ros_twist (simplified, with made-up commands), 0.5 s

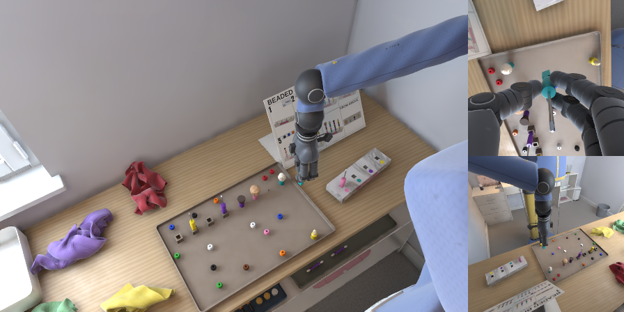R 602 -379 214, 0 0 -100, -91 41 0, 6, tips 0 -16 177, 15 14 178, -15 12 178. Base. Camera 133 215 1258, 50 -36 -79, -64 -77 -6

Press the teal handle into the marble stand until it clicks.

twist: {linear: {x: -0.064, y: -0.232, z: 0.026}, angular: {x: -0.01, y: 0.00, z: 0.04}}
gripper: {position: 0.000}
thumb: {thumb_x: 0.000, thumb_y: 0.000, thumb_z: 0.000}
index: {index_x: 0.000, index_y: 0.000, index_z: 0.000}
middle: {middle_x: 0.000, middle_y: 0.000, middle_z: 0.000}
cmd_vel: {linear: {x: 0.000, y: 0.000}, angular: {z: 0.000}}
